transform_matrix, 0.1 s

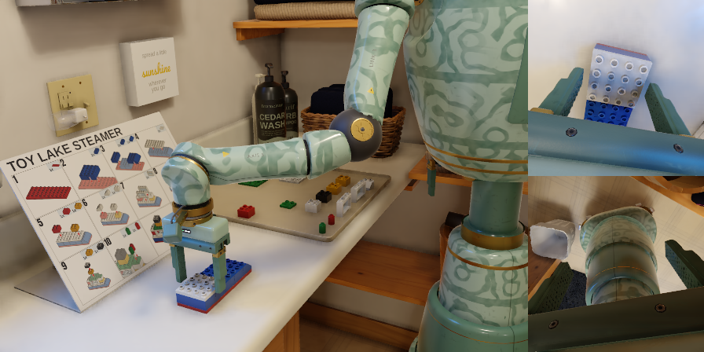R 250 -35 15, 0 0 -100, 0 -100 0, 110. L -128 627 44, 0 0 -100, 58 81 0, 74. Base. Camera -943 589 522, 94 -10 -34, -12 -99 -5
right matrix: 1.000 0.000 0.000 0.250 0.000 -1.000 0.000 -0.035 0.000 0.000 -1.000 0.015; gripper: 0.110
left matrix: -0.814 0.581 -0.002 -0.128 0.581 0.814 0.001 0.627 0.002 -0.001 -1.000 0.044; gripper: 0.074
base: 0.000 0.000 0.000

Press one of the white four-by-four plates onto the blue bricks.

left matrix: -0.814 0.581 0.000 -0.128 0.581 0.814 -0.003 0.627 -0.002 -0.003 -1.000 0.043; gripper: 0.079
